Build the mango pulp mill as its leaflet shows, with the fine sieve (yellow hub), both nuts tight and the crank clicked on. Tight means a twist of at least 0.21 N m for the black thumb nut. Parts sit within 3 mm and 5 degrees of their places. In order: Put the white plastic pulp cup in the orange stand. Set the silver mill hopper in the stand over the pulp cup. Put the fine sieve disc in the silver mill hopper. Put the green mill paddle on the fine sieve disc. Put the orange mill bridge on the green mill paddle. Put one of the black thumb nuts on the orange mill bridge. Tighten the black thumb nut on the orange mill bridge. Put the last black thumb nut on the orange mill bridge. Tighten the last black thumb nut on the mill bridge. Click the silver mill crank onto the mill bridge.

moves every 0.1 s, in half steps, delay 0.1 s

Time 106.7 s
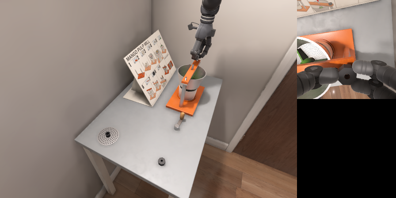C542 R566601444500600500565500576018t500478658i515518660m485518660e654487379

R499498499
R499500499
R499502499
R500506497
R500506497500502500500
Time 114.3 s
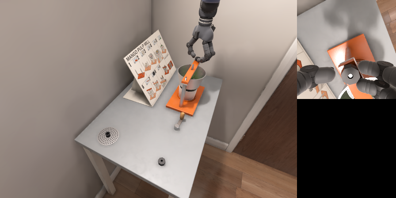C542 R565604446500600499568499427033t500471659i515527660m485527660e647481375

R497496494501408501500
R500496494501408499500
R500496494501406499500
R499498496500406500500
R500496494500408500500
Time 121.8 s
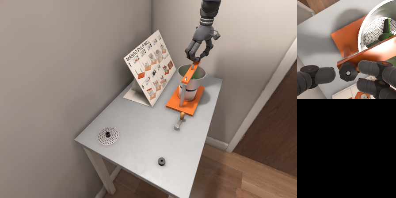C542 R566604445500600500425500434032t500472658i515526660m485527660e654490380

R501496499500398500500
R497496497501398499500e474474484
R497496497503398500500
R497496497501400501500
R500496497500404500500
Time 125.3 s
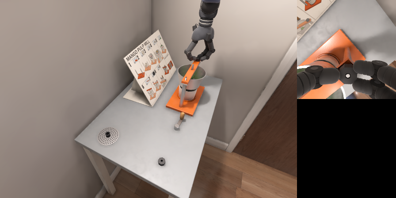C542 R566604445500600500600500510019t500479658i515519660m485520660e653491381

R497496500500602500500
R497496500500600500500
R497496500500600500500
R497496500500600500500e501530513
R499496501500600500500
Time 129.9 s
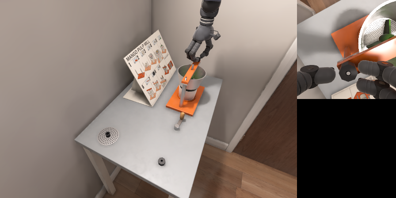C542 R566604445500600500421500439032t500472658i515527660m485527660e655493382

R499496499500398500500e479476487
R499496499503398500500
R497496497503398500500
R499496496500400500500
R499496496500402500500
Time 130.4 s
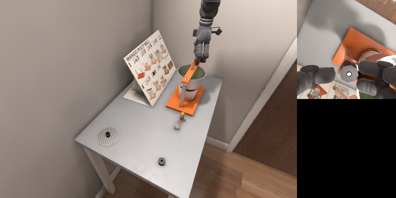C542 R566604445500600499515499401032t500472658i515527660m485527660e649483376

R497496497501404501500
R499496496501406501500
R499496496501408499500
R499498496501408499500
R497500494500406500500
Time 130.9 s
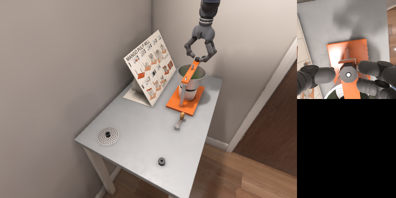C542 R565604445500600500586500450032t500472658i515527660m485527660e648481375

R500500494500406500500
R500500494501408501500
R500500494501412501500
R500498494500442500500
hold
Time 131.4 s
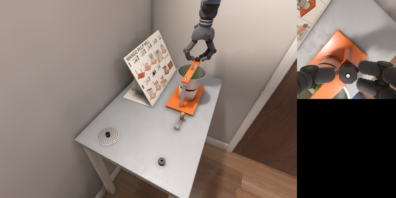C542 R565605444500600499597500525032t500472658i515527660m485527660e648481375

hold
hold
Rt500505500i500495500m500495500e501520510
R500498497501504499500
R499498499i500495500m500495500e501520510
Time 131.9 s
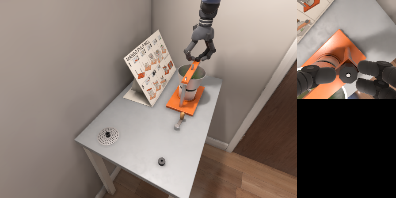C542 R565605444500600499597500525028t500474658i515524660m485524660e649482376

R499496499500506500500t500503500i500495500m500495500
R500496497500520500500i500495500m500495500
R500496497500540500500t500503500i500495500m500501500
R499496499500568500500t500500499i500499499m500498499
R497498500500592500500t500505496i500496497m500494497
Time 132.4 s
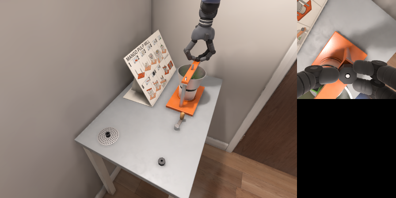C542 R565604445500600500600500494020t500478659i515519661m485521660e651487378

R497498500500602500500t500510494i500491495m500489495e507536519
R499496499500604500500t500512493i500489494m500487494
R497496500500604500500t500511494
R497496500500602500500t500512494i500488494m500486494e502534514
R497496500501600501500t500511495
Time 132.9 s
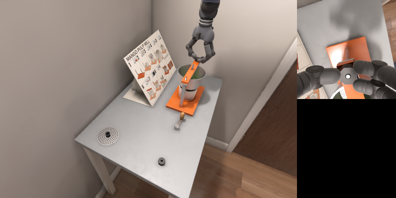C542 R566605445500600499552499414018t500480657i515519660m485521660e654495382

R497496500501600501500
R499496499500598500500i500487494e501530513
R497496500500598500500
R497496500500598500500
R497496500501598501500e501526510
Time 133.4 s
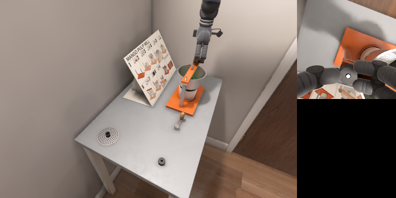C542 R567605445500600499471499404018t500480657i515519660m485521660e657500385

R497496500500598500500
R497496500500598500500
R497496500500598500500e497522508
R497496500500596500500
R497496500500594500500e494516506
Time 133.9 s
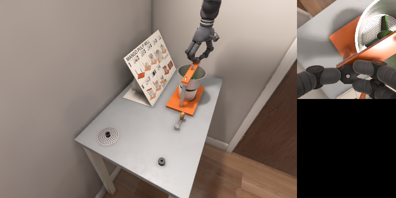C542 R567605444500600499406500465017t500480658i515519660m485520661e659506387

R497496500500594500500e494510503
R497496500500590500500e490498498
R499496499500580500500e487478493
R499496499500568500500e485464487
R499496499500556500500e481462485
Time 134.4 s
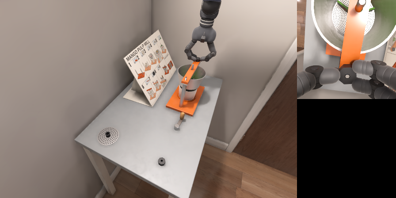C542 R566605444500600500410500544018t500479658i515518660m485519661e659505387

R499496499500548500500e483474488
R501496499500544500500
R501496499500536500500
R501496499500520500500
hold
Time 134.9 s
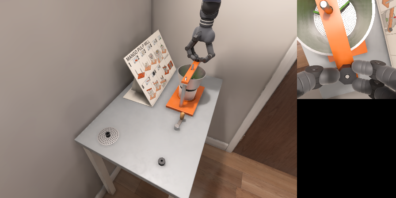C542 R566605444500600500434500575018t500478658i515517660m485520661e658500385

hold
Rt500508497i500493496m500491496
Rt500502499i500498499m500498499
Rt500499500i500501500m500501500
Rt500497500i500503500m500502500
Rt500496500i500504500m500504500
Rt500496500i500505500m500504500
hold
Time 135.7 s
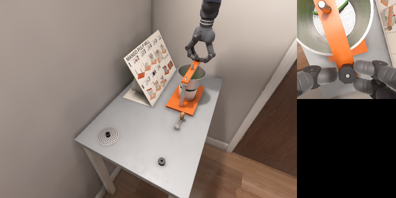C542 R566605444500600500434500575025t500475658i515521661m485523661e658500385

Rt500499500
Ri500503499
Rt500501500i500502499m500500499
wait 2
R499466496500498500500t500498501i500502500m500502500e489484494
R496436490501494501500t500496501i500504500m500504500e490468487
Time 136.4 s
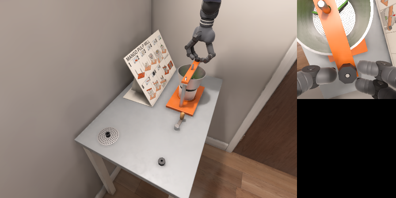C542 R567604444500600500434500575029t500474658i515525660m485525660e658500385

R484420460507478502500i500503500
R472428427513458505500t500498500
R460450403521444508500
R455478389527438508500e548474487
R451498384530432508500e541480488
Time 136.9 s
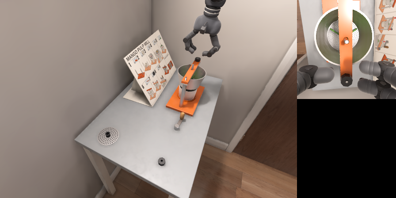C542 R558588425493599514410487542036t500470659i515528660m485529660e667487379

R452510386532428505500e533488491
R456518390532426502500e523494495
R457518394530424499500e507494496
R456520398527424494500e489492497
R459526401523424489500e475492497
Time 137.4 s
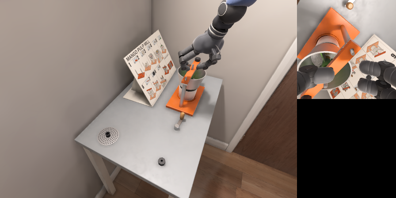C542 R546592400477592531404484477036t500470659i515528660m485529660e671483376

R459528404520424484500
R460530406517424481500
R458532407516424479500e448494497
R460534408517422481500e442492494
R460534408516422479500e438494493
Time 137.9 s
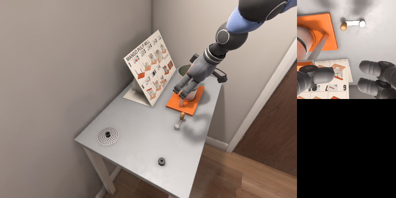C542 R535600375471591529443508418036t500470659i515528660m485529660e658479374

R460536408512424478500e429500493
R458540410509424475500e420502491
R457544411504424472500e407504486
R457550411498426469500e397508482
R455554413494428467500e386514476
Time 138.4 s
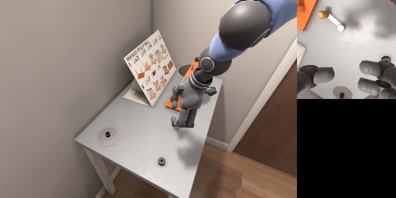C542 R522614348479597515523520405036t500470659i515528660m485529660e629477369

R455562413491430467500e378524473
R458572416491432470500e375534470
R464580427492440477500e386544473
R472584441493452484500e404552481
R485574464496470493500e438548493
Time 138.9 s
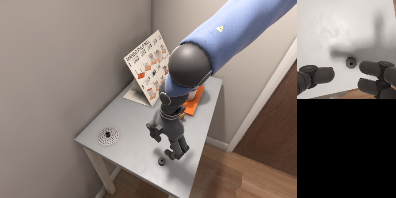C542 R512635327500600501575501434036t500470659i515528660m485529660e597486361

R495554486499486499500e467540503
R501526499e490522507
hold
hold
R499498496
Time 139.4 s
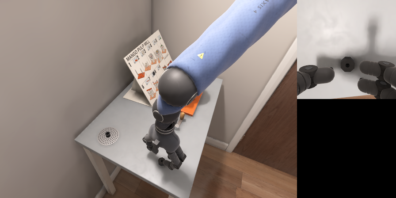C542 R512642326500600500579500439036t500470659i515528660m485529660e593490361

R497498497500498500500
R499498499
R499506499
R499524499500496500500
R499536499500494500500
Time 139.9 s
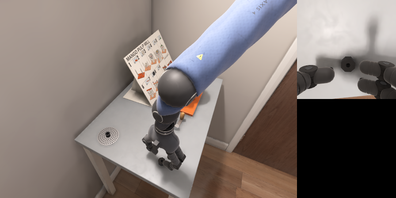C542 R511645326501600500580500440036t500470659i515528660m485529660e591492361

R499540499
R499536499
R500526497501500501500
R500514497
hold
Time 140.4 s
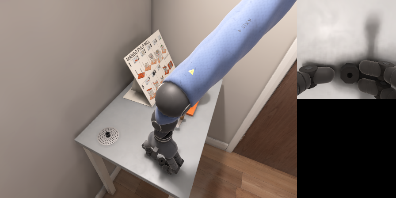C542 R511653326500600500581500442036t500470659i515528660m485529660e589498362

hold
R501498499t500505500i500496500m500496500
Rt500506500i500495500m500495500
hold
Rt500503500i500495500m500495500
Ri500495500m500495500
